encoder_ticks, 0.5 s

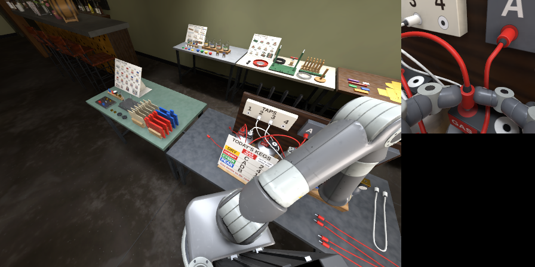R joints 69 44 -22 123 74 101 -96, 327 -487 1009, 94 -20 -29, -24 -97 -9, 11, tips 0 -19 157, 30 94 176, 0 15 161, -30 94 176. Torso joints 804. Base. Camera 15 142 1668, 62 -12 -77, -19 -98 0
2834,2546,1797,3445,2889,3192,952,11,0,-19,157,30,94,176,0,15,161,-30,94,176,804,0,0,2048

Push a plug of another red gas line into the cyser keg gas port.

2837,2557,1800,3441,2892,3193,948,0,0,-4,149,30,94,176,0,-10,145,-30,94,176,804,0,0,2048
